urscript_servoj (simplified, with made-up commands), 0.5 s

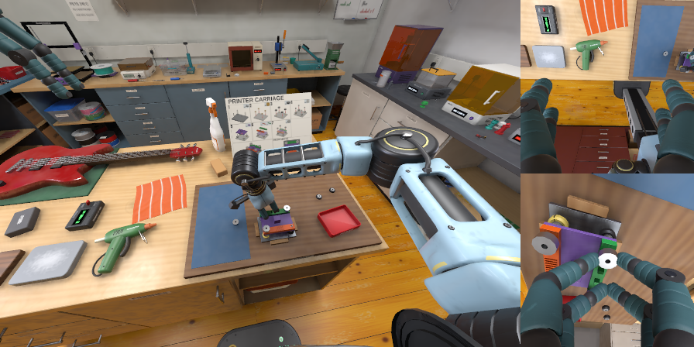R joints 92 22 -104 99 -99 91 -118, 453 -93 955, 9 -28 -96, 96 28 1, 14, tips 19 -14 130, 19 16 131, -19 6 127, -19 -6 127. L joints 154 30 -139 59 -42 111 -75, 476 304 1351, 0 0 -100, 0 -100 0, 112, tips 19 66 131, 19 -66 131, -19 -66 131, -19 66 131. Torso joints 746. Base. Head -10 45. Camera 134 -13 1449, 69 -12 -71, -17 -98 0
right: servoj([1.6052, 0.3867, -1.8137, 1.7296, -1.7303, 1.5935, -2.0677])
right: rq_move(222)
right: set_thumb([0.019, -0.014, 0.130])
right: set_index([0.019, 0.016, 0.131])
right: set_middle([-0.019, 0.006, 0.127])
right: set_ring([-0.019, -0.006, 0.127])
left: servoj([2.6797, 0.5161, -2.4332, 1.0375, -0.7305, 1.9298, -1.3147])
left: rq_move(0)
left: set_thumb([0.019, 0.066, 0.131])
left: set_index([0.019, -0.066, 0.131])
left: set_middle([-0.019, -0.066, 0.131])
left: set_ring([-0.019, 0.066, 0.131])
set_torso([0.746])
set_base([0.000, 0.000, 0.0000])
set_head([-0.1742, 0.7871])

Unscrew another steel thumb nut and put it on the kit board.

right: servoj([1.6824, 0.4333, -1.8376, 1.8569, -1.7912, 1.5003, -2.5231])
right: rq_move(254)
right: set_thumb([0.019, -0.001, 0.125])
right: set_index([0.019, -0.005, 0.121])
right: set_middle([-0.019, -0.003, 0.122])
right: set_ring([-0.019, 0.003, 0.122])
left: servoj([2.6782, 0.5164, -2.4312, 1.0347, -0.7324, 1.9313, -1.3156])
